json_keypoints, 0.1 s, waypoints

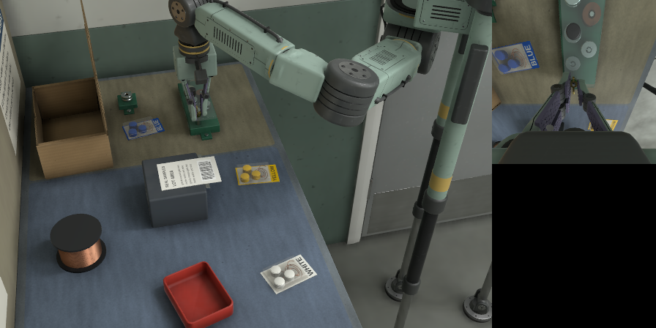R 647 211 63, 0 1 -100, -87 -49 0, 11. Base. Camera 213 1277 895, 22 -72 -66, -96 -29 0
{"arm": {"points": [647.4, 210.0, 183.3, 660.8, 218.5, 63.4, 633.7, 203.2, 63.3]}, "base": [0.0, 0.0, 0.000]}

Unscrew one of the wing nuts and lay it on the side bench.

{"arm": {"points": [646.8, 210.0, 184.0, 653.8, 223.2, 64.1, 639.6, 198.6, 64.0]}}
